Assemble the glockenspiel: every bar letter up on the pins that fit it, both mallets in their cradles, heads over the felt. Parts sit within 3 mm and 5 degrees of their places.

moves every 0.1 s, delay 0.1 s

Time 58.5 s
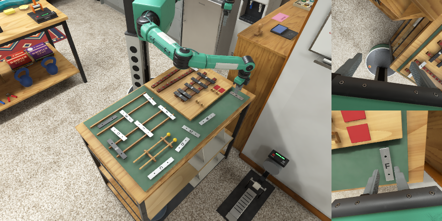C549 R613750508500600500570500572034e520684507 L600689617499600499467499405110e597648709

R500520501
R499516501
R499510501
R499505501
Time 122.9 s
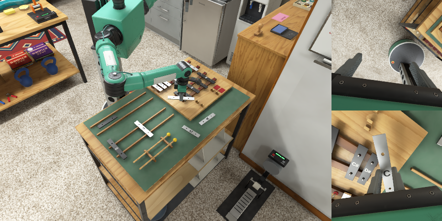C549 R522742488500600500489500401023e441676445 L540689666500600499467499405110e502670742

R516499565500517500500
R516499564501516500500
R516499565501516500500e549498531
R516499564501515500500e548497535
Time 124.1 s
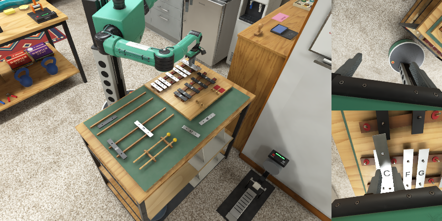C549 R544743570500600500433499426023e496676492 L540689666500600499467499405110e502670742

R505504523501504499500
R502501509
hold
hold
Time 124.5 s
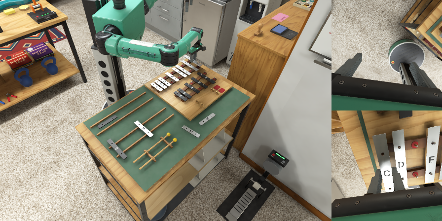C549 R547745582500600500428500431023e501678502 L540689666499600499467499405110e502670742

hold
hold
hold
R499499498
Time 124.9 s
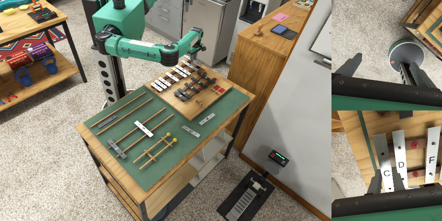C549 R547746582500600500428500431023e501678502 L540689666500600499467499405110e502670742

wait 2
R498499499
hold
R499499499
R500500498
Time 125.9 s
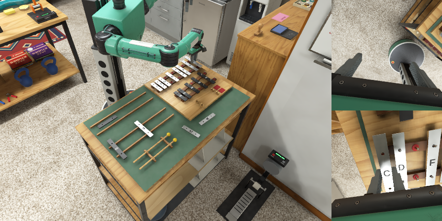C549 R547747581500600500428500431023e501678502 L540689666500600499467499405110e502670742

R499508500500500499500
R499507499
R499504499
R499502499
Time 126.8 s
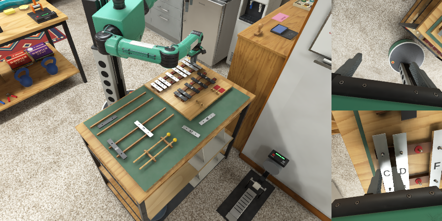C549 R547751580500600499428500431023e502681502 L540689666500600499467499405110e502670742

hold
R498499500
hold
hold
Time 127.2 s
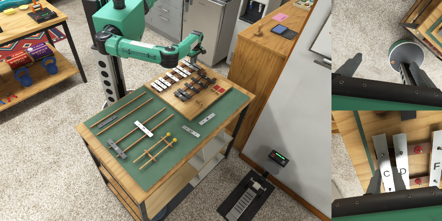C549 R547751580500600499428500431026e502681502 L540689666500600499467499405110e502670742

hold
hold
R499492499
R499484498
R498476494e498486496
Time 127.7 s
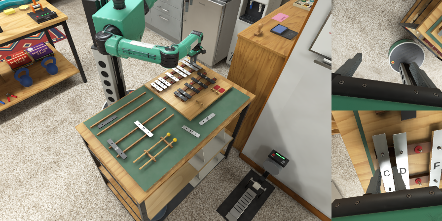C549 R547750580500600499428500431026e501680502 L540689666499600499467499405110e502670742

R497474485e495483490
R497480464500499500500
R495490444
R494495433500499500500
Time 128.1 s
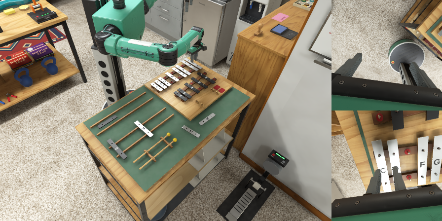C549 R547741574500600499429500430026e498674496 L540689667499600499467499405110e502670742

R493498433500499500508
R493500435500498500500
R493500435
R493499434500498500500
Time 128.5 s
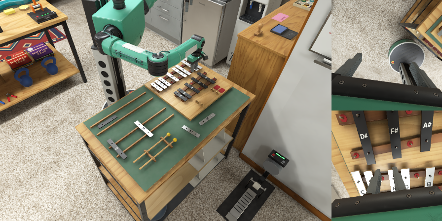C549 R544740546500600500430500429026e485674476 L540689666500600499467499405110e502670742

R493499433499498500500
R492500433499498500500e467499472
R493500434500498500500
R493499434500498500500
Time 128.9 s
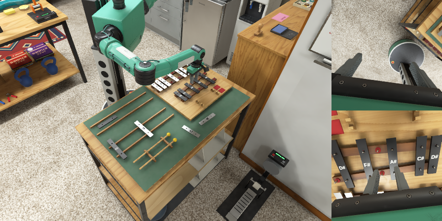C549 R542740521501600500432500427034e470674461 L540689666500600499467499405110e502670742

R493499434500498500500
R493499434499498500500
R493499434499498500500
R493499435500498500500e478500489
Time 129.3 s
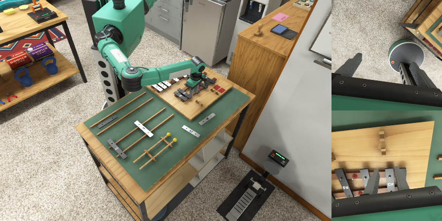C549 R539740490500600500434500425034e456676452 L540689666500600499467499405110e502671742

R493500434500498500500
R493501435
R493503435499499500500
R493506437499499500500
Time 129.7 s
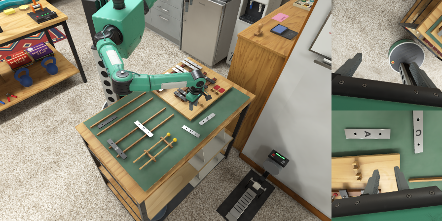C549 R537740466500600500436501423034e446676447 L540689666500600499467499405110e502670742

R493510441499498500500
R494511454
R496510469
R498505485
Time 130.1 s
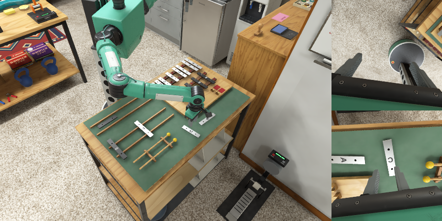C549 R534744438500600500438500421034e443679446 L540689666500600499467499405110e502670742

R499501495
hold
R500499501500500500500
hold
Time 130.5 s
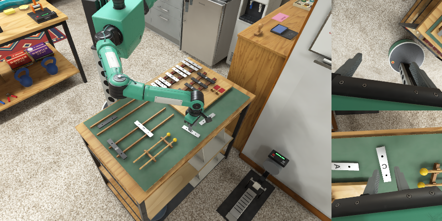C549 R534746434500600500438500421034e443680446 L540689666500600499467499405110e502670742

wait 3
R499499501
R499499502
hold
hold
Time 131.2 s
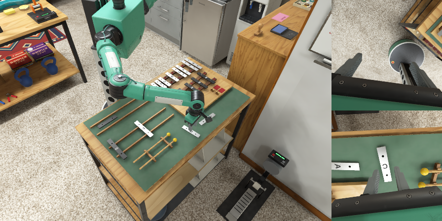C549 R534746434500600500438500421034e443680446 L540689666500600499467499405110e502670742

hold
R498505502
R498513505
R498520505e504505500
R499522505
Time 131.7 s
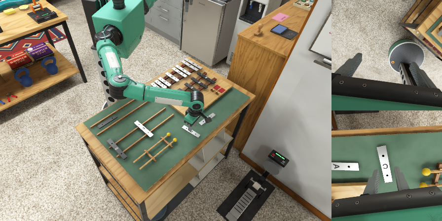C549 R534749435500600500438500421034e443681446 L540689666500600499467499405110e502670742

R498520503
R498517502
R499512501
R499506501
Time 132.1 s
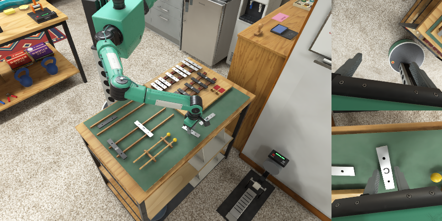C549 R534757436500600500438500421034e444684446 L540689666500600499467499405110e502670742

R499502500
hold
hold
R499499501500500500481
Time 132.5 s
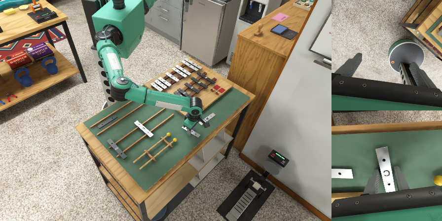C549 R534759436500600500438500421034e444685446 L540689666500600499467499405110e502670742

hold
hold
R499499500
R499497500
R499489500
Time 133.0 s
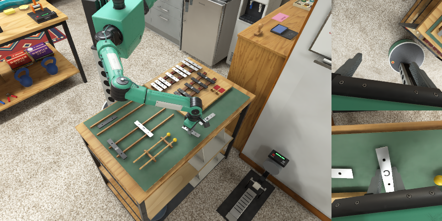C549 R534759436500600500438500421023e444685446 L540689666500600499467499405110e502670742

R499479501500499500490
R497468506500495500500
R496462512500490500500
R493467521500484500500
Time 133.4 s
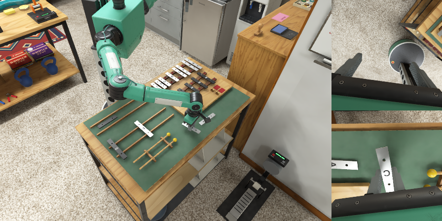C549 R533750438500600500442500418023e442682445 L540689666500600499467499405110e502670742

R490477529500479500500
R488488534501476500500
R489495536501474500500e496495499
R488498537501472501500
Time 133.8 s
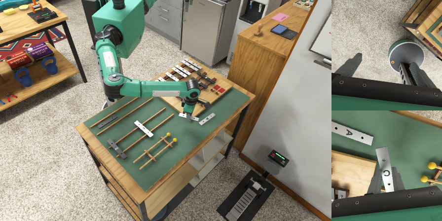C549 R530742448500600500466500406023e438678444 L540689666500600499467499405110e502670742

R488498537500471501500
R488499537500469500500
R488499537501466500500
R487499537501464500500
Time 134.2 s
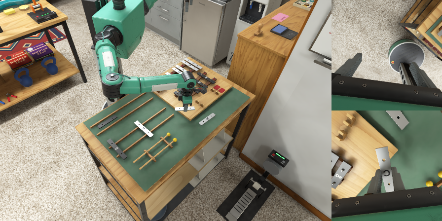C549 R524742466500600499515499401023e436677443 L540689666500600499467499405110e502671742

R488499536501463500500
R487499537500461501500e504497501
R487499537500460501500
R488499537501460500500
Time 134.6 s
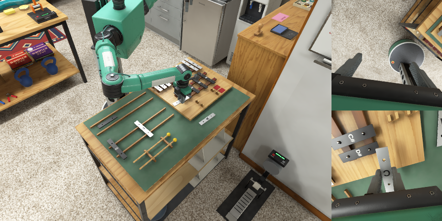C549 R519742481500600499565499424023e436677444 L540689666500600499467499405110e502671742

R488499537501460500500
R488499537500461500500
R488499536500462500500e514497505
R488499537500464501500
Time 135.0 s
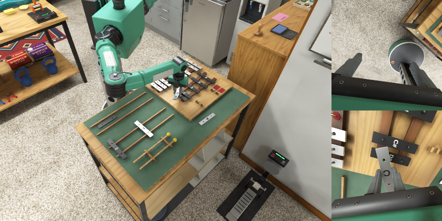C549 R515742497500600499596499473023e439677444 L540689666500600499467499405110e502671742

R487499537500465500500
R487500537501468500500
R487500537501470500500
R488501536500472500500
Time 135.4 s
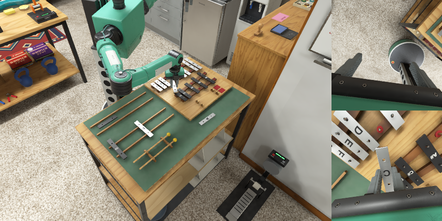C549 R510742512501600499597500522023e445676447 L540689666499600499467499405110e502670742

R488502537500473500500e522498509
R488503537500475500500
R488504536500478500500
R488506532501482500500
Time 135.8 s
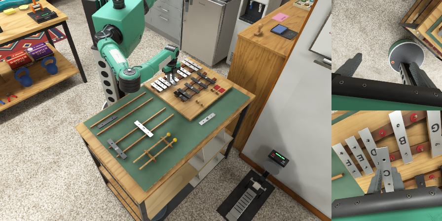C549 R505743528501600498582500558023e454676451 L540689666500600499467499405110e502670742

R490505526501488500500
R494503515500494500500
R497500505500498500500
hold
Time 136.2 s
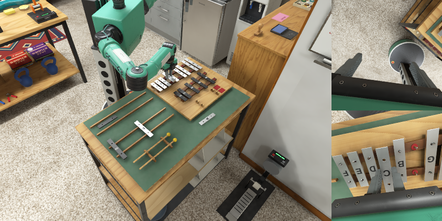C549 R502745537501600499572500570023e462678455 L540689666499600499467499405110e502670742

hold
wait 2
R499500499
hold
hold
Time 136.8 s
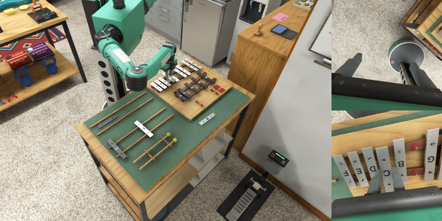C549 R502745537501600499572500569023e462678455 L540689666500600499467499405110e502670742

hold
R498501501
R497503502
R496506502501500500500
R497507501
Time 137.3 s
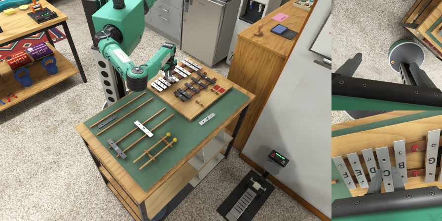C549 R502746537501600499572500569023e463678455 L540689666500600499467499405110e502670742

R498508500
R499509500
R499508500
R499505500
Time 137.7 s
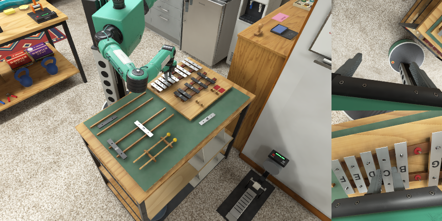C549 R501750538501600500572500569023e463681455 L540689666500600499467499405110e502670742

R499502500
hold
hold
R499500499500500500510
R499500499500500500503
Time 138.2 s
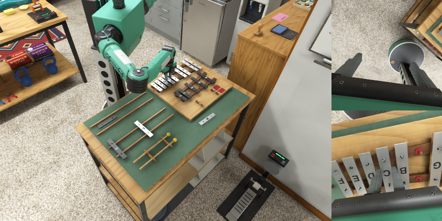C549 R501751538501600500572500569023e463681456 L540689666500600499467499405110e502670742

hold
hold
hold
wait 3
R499492500
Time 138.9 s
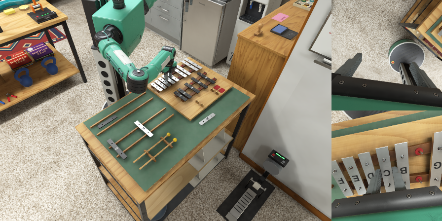C549 R501752538501600500572500569026e463682455 L540689666500600499467499405110e502670742

R498485499e499489500
R497477494
R494474486
R488480466
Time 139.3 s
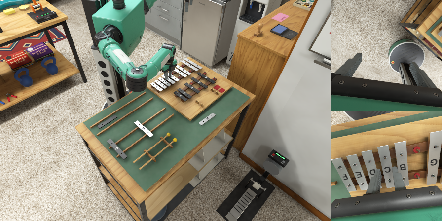C549 R501746537501600500572500569026e461678455 L540689666499600499467499405110e502671742

R481489448
R477496438
R476499436500499500508e429502479
R477500437
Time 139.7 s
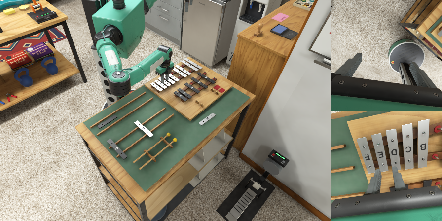C549 R496740522501600500572499569026e439677444 L540689666499600499467499405110e502670742

R477499437
R476500437499500501500
R477499437
R477499437
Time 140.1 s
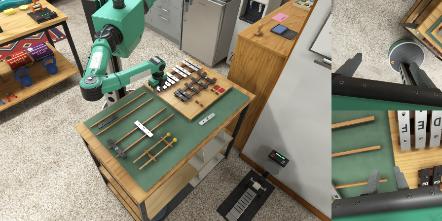C549 R485740492501600501571499570034e409679440 L540689666500600499468499405110e502670742

R477500438
R477501439499499501500
R477503438
R478506440
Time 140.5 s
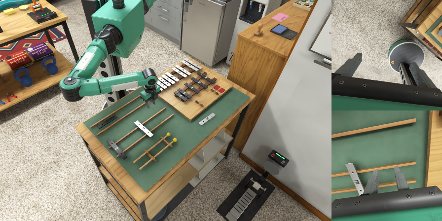C549 R475741466500600501571499571034e386681442 L540689666500600499467499405110e502670742

R479510444e476506507
R483511456e485505505
R488510470e492503503
R495505486e498500501
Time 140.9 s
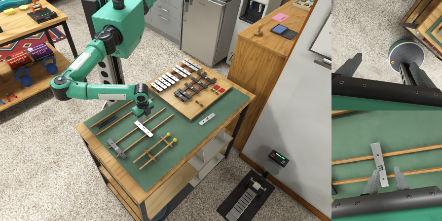C549 R467745443500600501571499571034e375683445 L540689666499600499468499405110e502671742

R498502496e501500500
Re501500499
hold
R500500501
R500506501
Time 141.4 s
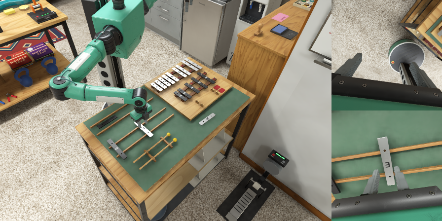C549 R466746439500600500571500571034e374683446 L540689666500600499467499405110e502671742

R500513502
R499519502
R499521501
R499518501
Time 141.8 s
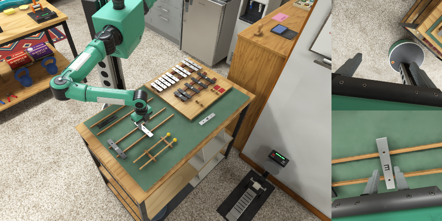C549 R466751439500600500571500571034e375683445 L540689666500600499467499405110e502671742

R499511501
R499505500
R499501500
hold
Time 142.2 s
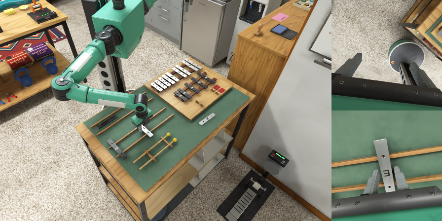C549 R466757440500600500571500571034e376683445 L540689666500600499467499405110e502671742

hold
hold
hold
R499499502
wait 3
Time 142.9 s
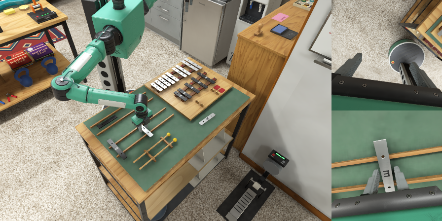C549 R466757440500600500571500571034e376683445 L540689666500600499467499405110e502671742

R500499501500500499481
hold
hold
R499499500
R499494500
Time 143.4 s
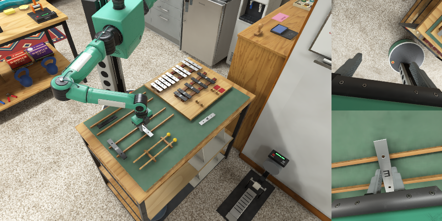C549 R466757440501600500571499571023e375683445 L540689666500600499467499405110e502671742

R499485500
R503473507
R508463518
R516466532
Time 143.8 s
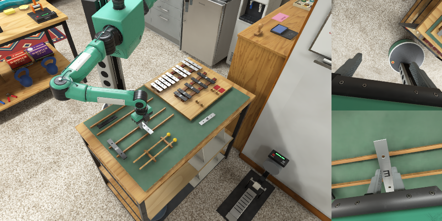C549 R467750442501600500571499571023e375683446 L540689666500600499467499405110e502671742

R524479546
R528492555e538496489
R529498558e544492490 Le499497500
R529500558e549491492
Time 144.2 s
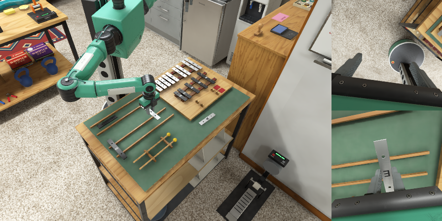C549 R477742461500600499571500571023e384682443 L540689666500600500467499405110e502670742

R529499557
R528499558
R528499558
R529499558501500500500
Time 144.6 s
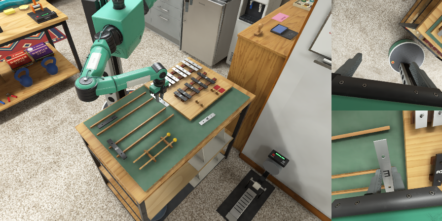C549 R489742485500600499571500571023e407679440 L540689666500600499467499405110e502670742

R529499558e566493508
R529499558e568492514
R528499557e565494518
R528499557501501499500e564498523
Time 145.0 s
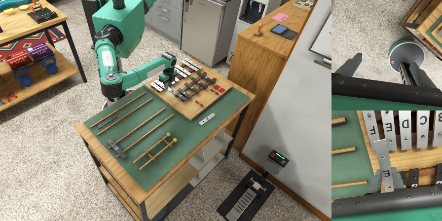C549 R502742509500600499571501571023e435676443 L540689666500600499467499405110e502670742

R528499557e563498529
R528499558
R528500557
R528499556
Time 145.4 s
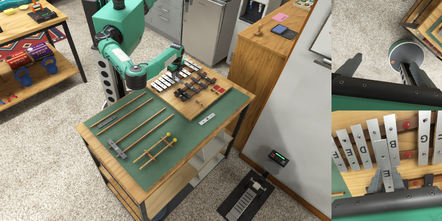C549 R514742533500600500571500570023e462675455 L540689666499600499467499405110e502671742

R528501557501500500500
R527503556e546502545
R527505554
R523506546
